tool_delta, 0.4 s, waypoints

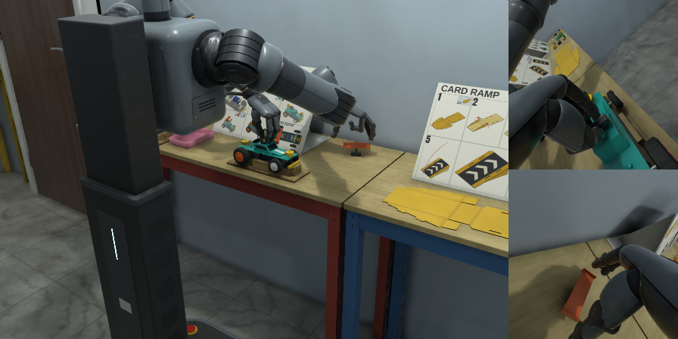R 304 597 1586, -1 100 0, 99 1 -13, 96, tips 17 -13 122, 29 106 123, 6 107 124, -13 40 67. L 16 565 1504, 5 100 -2, -73 5 68, 5, tips 17 -33 123, 24 -56 124, 6 -54 124, -14 -42 57. Base. Camera 673, -2 41 91, 100 4 0

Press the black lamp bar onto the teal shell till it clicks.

R501502502500500500500t500500500i500500500m500500500r500500500 L501501504499501500495t501490497i500505498m500505498r500501500 B500500500
